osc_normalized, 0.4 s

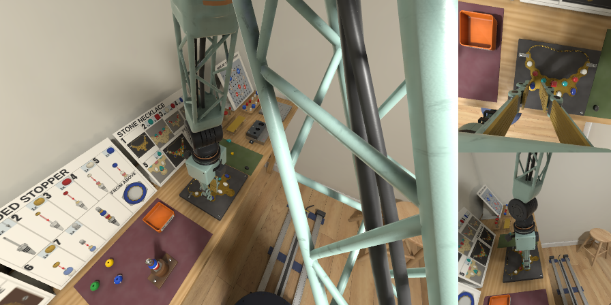R 320 506 65, 0 2 -100, 100 1 0, 30. Camera 45 250 730, 56 34 -75, 52 -85 0

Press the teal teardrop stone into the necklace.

[0.477, 0.165, 0.047, -0.011, -0.001, 0.111, 0.64]
